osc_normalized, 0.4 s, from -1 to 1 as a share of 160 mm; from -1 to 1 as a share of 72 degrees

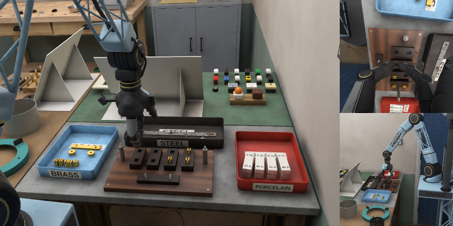R 532 -147 109, 0 0 -100, 100 7 0, 6, tips 0 -16 176, 30 124 157, 0 13 178, -30 125 156. Camera -278 -450 686, 84 20 -50, 20 -98 -6

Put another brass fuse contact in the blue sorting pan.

[0.022, -0.325, -0.059, -0.002, -0.001, -0.001, 0.68, 0.000, -0.065, 0.000, 0.000, 0.000, 0.000, 0.000, 0.067, -0.001, 0.000, 0.000, 0.000]
